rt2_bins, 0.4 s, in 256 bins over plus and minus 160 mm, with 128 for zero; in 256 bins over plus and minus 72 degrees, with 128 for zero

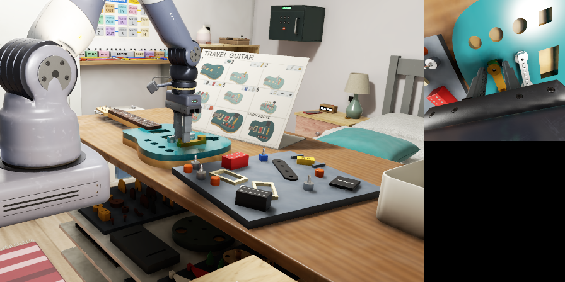R 460 85 67, 0 0 -100, 6 100 0, 31. Base. Camera -177 -810 354, 62 74 -26, 78 -63 4

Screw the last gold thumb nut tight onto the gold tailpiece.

0 128 128 128 128 128 128 222 128 128 128
